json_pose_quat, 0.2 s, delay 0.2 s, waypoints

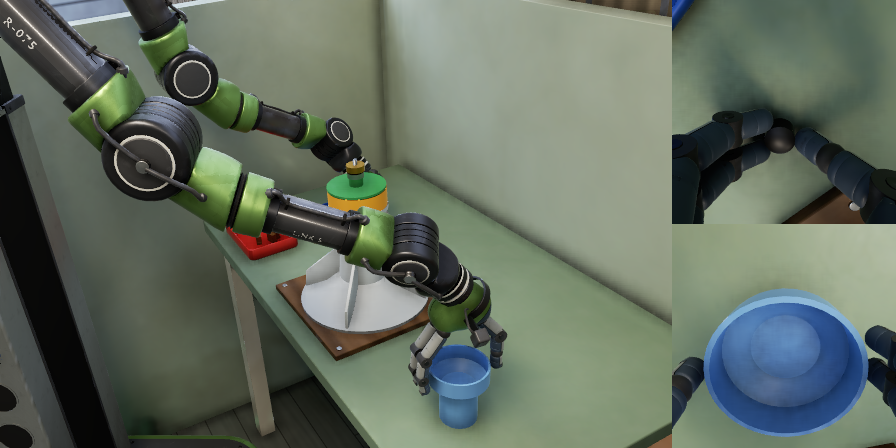R 647 -149 89, 0 0 -100, -93 -37 0, 104, tips 0 -61 145, 12 60 147, -12 60 147. L 487 396 17, 0 0 -100, 95 -31 0, 14, tips 0 16 145, 12 -16 146, -12 -16 146. Base. Camera 580 -921 759, -11 87 -47, 99 8 -8
{"right": {"position": [0.647, -0.149, 0.089], "rotation": [0.001, 0.828, -0.560, -0.001], "gripper": 0.104, "thumb": [0.000, -0.061, 0.145], "index": [0.012, 0.060, 0.147], "middle": [-0.012, 0.060, 0.147]}, "left": {"position": [0.487, 0.396, 0.017], "rotation": [0.001, 0.810, 0.587, 0.001], "gripper": 0.014, "thumb": [0.000, 0.016, 0.145], "index": [0.012, -0.016, 0.146], "middle": [-0.012, -0.016, 0.146]}, "base": [0.000, 0.000, 0.000]}

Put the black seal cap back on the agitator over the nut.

{"right": {"position": [0.646, -0.149, 0.089], "rotation": [0.002, 0.830, -0.558, 0.001], "index": [0.012, 0.061, 0.147], "middle": [-0.012, 0.059, 0.147]}, "left": {"rotation": [0.001, 0.807, 0.591, 0.001], "gripper": 0.000, "thumb": [0.000, 0.010, 0.143], "index": [0.012, -0.012, 0.145], "middle": [-0.012, -0.012, 0.145]}}
